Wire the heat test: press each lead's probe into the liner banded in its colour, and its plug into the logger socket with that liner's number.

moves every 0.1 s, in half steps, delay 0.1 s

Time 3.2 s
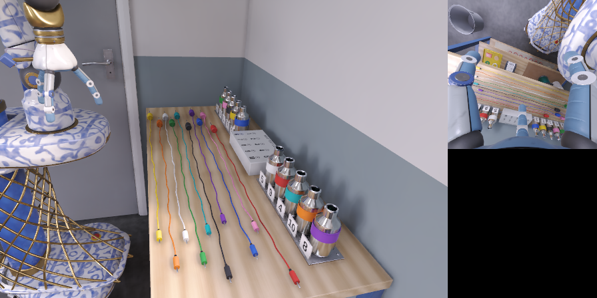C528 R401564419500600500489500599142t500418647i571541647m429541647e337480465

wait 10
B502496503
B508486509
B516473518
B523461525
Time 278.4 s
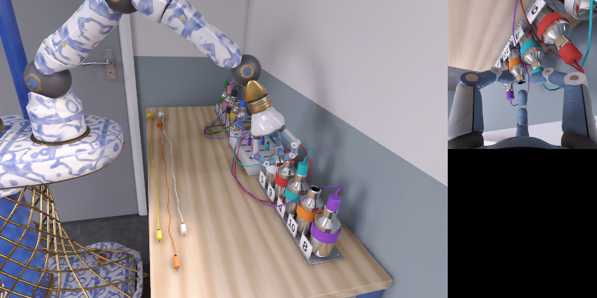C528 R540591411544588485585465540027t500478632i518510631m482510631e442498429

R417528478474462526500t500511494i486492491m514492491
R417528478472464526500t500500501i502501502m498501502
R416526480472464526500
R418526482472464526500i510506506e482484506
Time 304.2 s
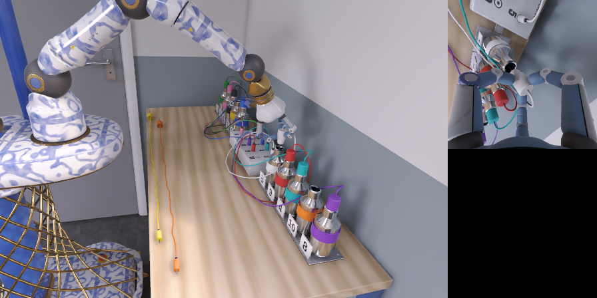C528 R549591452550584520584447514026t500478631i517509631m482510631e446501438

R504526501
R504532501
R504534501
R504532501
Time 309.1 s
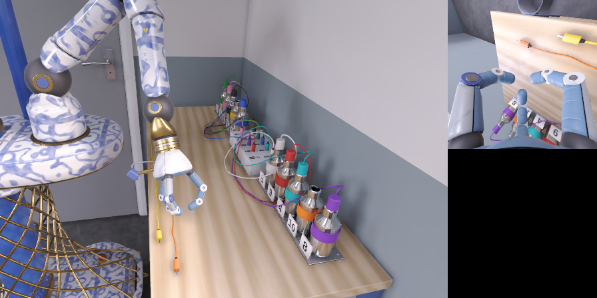C528 R480612376527582449518547586028t500478633i519511632m481511632e441496452

R495562480479480534500
R501558488482482528500
R502542492489486520500
R501526496494492513500
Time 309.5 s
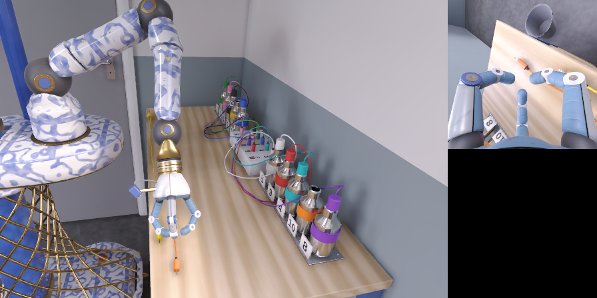C528 R477625371515579440491562578028t500478633i519511632m481511632e453514460

R500512500497496505500
hold
hold
hold
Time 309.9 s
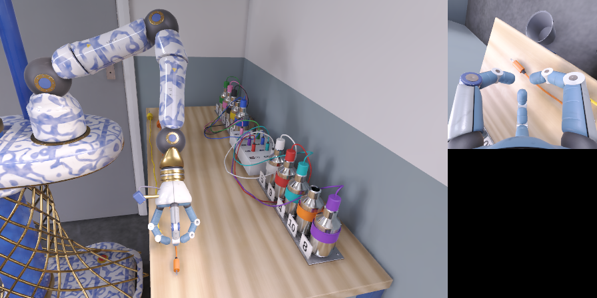C528 R477629370513577438484563576028t500478633i519511632m481511632e455520462

R504508486500504500500
R507518475500506500500
R505522474
R503520480
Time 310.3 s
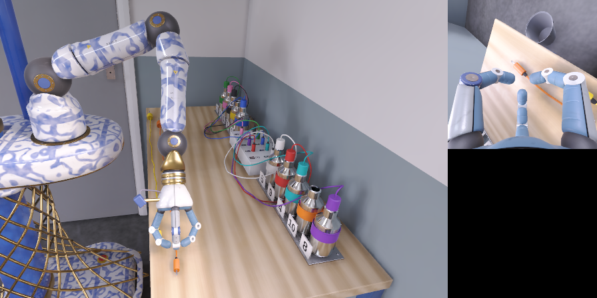C528 R478631368511577438486563576028t500478633i519511632m481511632e457522459

R504520486
R503520488t500504500i498499500m502499500
R500512492t500506500i496498500m504498500
R499504498t500506500
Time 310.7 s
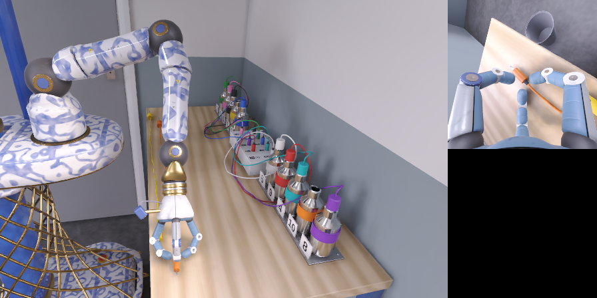C528 R479635364511577438486563576027t500479633i519511632m481510632e459526456

R500504500t500505500i496499501m504499501
R500504500t500504500i496499501m504499501
R501504498t500504500i496499501m504499501
R501504498t500504500i495499500m505499500
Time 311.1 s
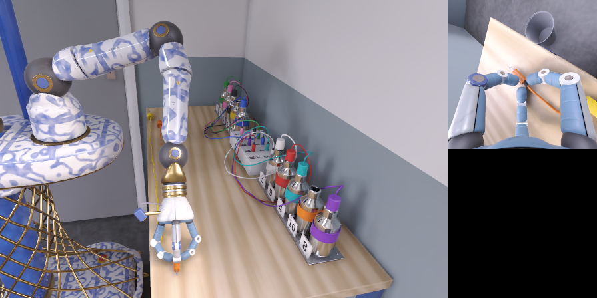C528 R479636364511578438486563576016t500486633i515507633m485507633e459526455

Rt500499500i495498500m505498500
Ri495498500m505498500
Rt500500499i498500499m501500499
Rt500504498i497500497m504499497
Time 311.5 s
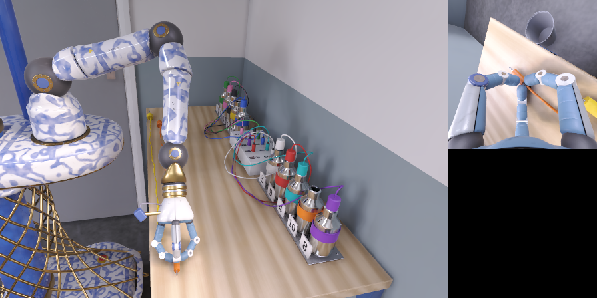C528 R479636364511577438486563576010t500486633i511505633m489505634e460527455

Rt500505498i497500497m504499497
Ri497499498
R500500500
R500492500
R499478502i496498497m504498497
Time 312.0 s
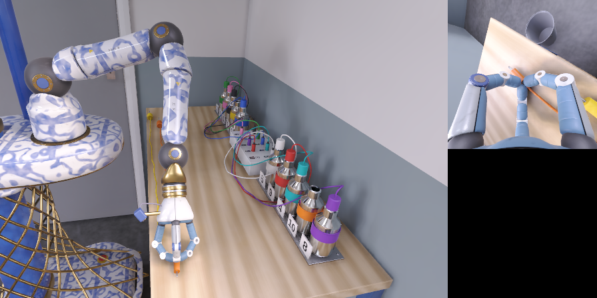C528 R479636364511577438486563576006t500489631i510505632m491505632e460527455

R498462508t500502500i495497496m505497496
R498452514502502501500t500503499i494497496m506497496
R505440528506504500500t500503499i493497496m507497496
R514434547511506497500
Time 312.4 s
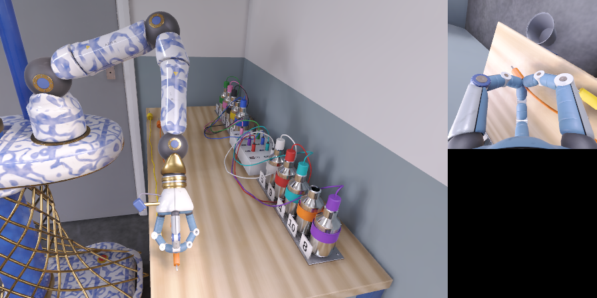C528 R479629365511578438486563577003t500491631i509504631m491503632e456519456

R528442572522512494500t500503499e444410477
R546452591534518490500i492497496e442414460
R556456602538522489500m508497495e445428450
R557456604539522488500i492497495e451444452
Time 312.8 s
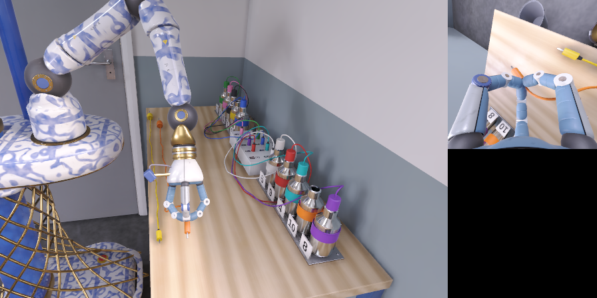C528 R485616381510586450497550586002t500492631i509504632m491503632e445500451

R557458606540520488500e461460461
R557460606542520489500
R557466606542522489500
R556472608541522486500
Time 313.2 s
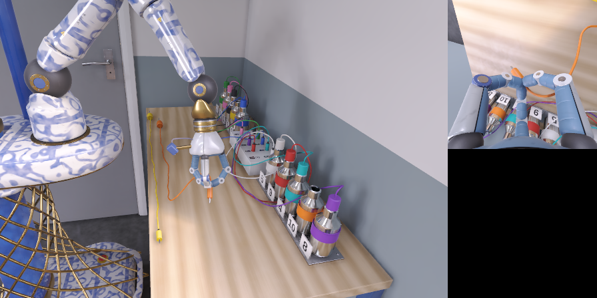C528 R497607404513596475514524596002t500493631i509504632m491503633e436491444

R557478611541522486500
R557484611543522487500
R557490611543520487500
R558496609541520486500
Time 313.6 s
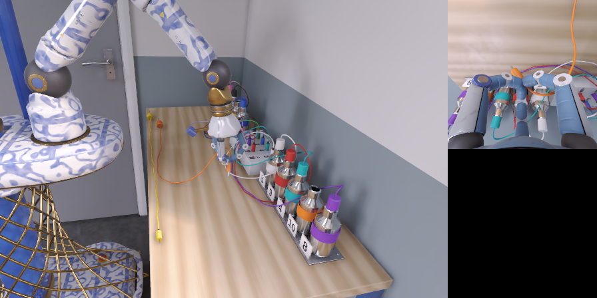C528 R509602429520598501531493595002t500493631i509504632m491503633e435490441

R557500611540522488500
R557504611540522488500
R556506608541520486500
R554508601539520488500
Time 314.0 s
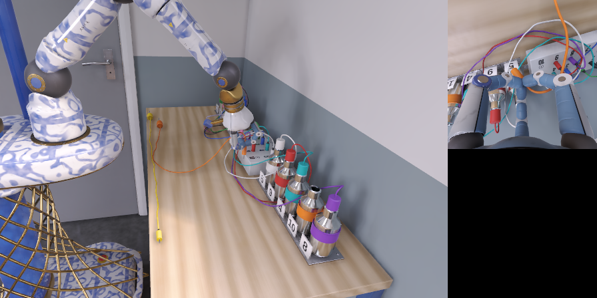C528 R522602454531592525543463582002t500493631i509503632m491503633e440494439

R548518575534518488500e532540473
R540532550530514489500e535546462
R533534523521512491500e531548452
R525532509516510496500
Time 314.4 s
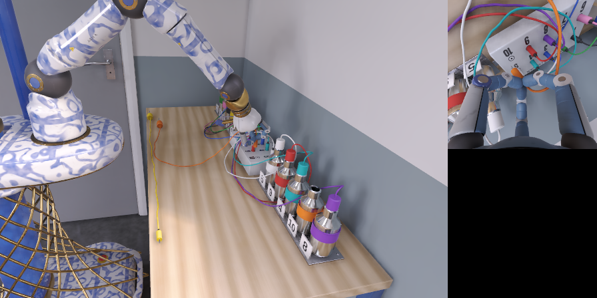C528 R533605471542581542549441565002t500493631i509503632m491503633e446502434

R512520501
hold
R500500500501500498500
hold
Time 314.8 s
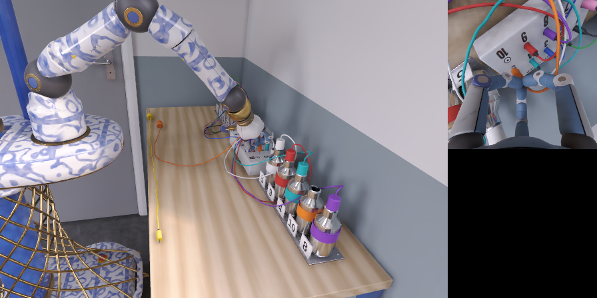C528 R536610472545577545550436559002t500493631i509503632m491503633e450508429

hold
hold
R498504499501500502500
R498508499500500506500
